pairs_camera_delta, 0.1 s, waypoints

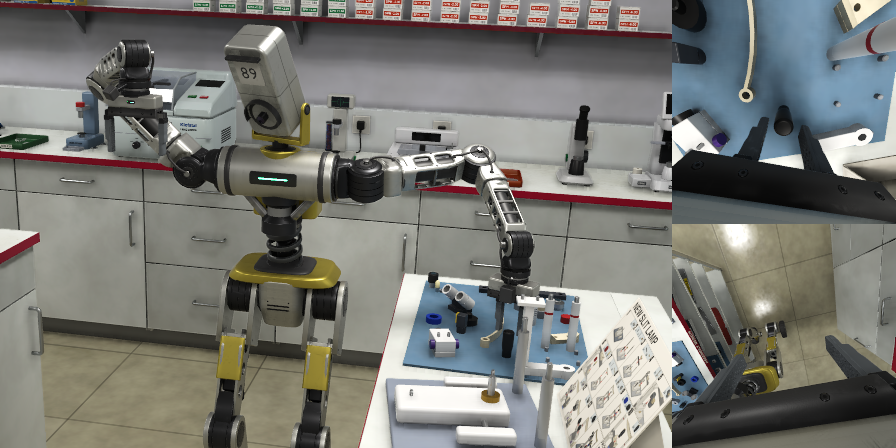R -448 -171 1828, -4 96 28, -98 -8 15, 110. L 416 248 1945, -4 96 28, 81 19 -55, 43. Base. Camera 846, 4 -96 -28

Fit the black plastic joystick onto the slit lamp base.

R: position x=+0 y=+0 z=+0 | L: position x=-1 y=+16 z=+5 rotation rx=+0.0 ry=+0.1 rz=-0.2 | base forward=-1 left=+0 turn_left=+0.0
